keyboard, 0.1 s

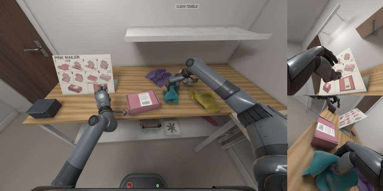R 203 473 519, 0 100 0, -97 0 24, 12, tips 21 32 123, 25 62 125, 6 60 125, -13 55 121. L -235 414 431, -26 44 86, 29 89 -36, 30, tips 17 -23 124, 26 -70 125, 6 -70 125, -13 -40 66. Base. Head 0 46. Camera 563, 0 72 70, 100 0 0

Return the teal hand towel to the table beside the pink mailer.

R> f11 x11 L> x1
